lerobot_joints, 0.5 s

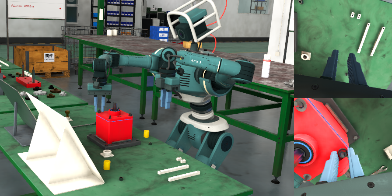R joints 95 14 -90 69 -86 93 -10, 541 -53 154, -1 0 -100, 90 -43 -1, 20. L joints 121 61 -105 103 108 -98 41, 429 307 250, 0 -1 -100, 1 100 -1, 20. Torso joints 349. Base. Camera 1423 1582 654, -56 -80 -23, -82 56 6
{"right_j1.pos": 94.7, "right_j2.pos": 14.4, "right_j3.pos": -90.4, "right_j4.pos": 69.2, "right_j5.pos": -85.6, "right_j6.pos": 92.7, "right_j7.pos": -9.6, "right_grip.pos": 18, "left_j1.pos": 121.4, "left_j2.pos": 61.0, "left_j3.pos": -105.3, "left_j4.pos": 103.3, "left_j5.pos": 107.8, "left_j6.pos": -98.3, "left_j7.pos": 41.2, "left_grip.pos": 18, "t1.pos": 348.7, "forward.pos": 0.0, "left.pos": 0.0, "turn_left.pos": 0.0}

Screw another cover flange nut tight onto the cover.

{"right_j1.pos": 93.8, "right_j2.pos": 14.5, "right_j3.pos": -89.0, "right_j4.pos": 69.5, "right_j5.pos": -86.9, "right_j6.pos": 93.4, "right_j7.pos": -76.8, "right_grip.pos": 18, "left_j1.pos": 121.4, "left_j2.pos": 61.0, "left_j3.pos": -105.3, "left_j4.pos": 103.3, "left_j5.pos": 107.8, "left_j6.pos": -98.3, "left_j7.pos": 41.3, "left_grip.pos": 18, "t1.pos": 348.7, "forward.pos": 0.0, "left.pos": -0.2, "turn_left.pos": 0.0}
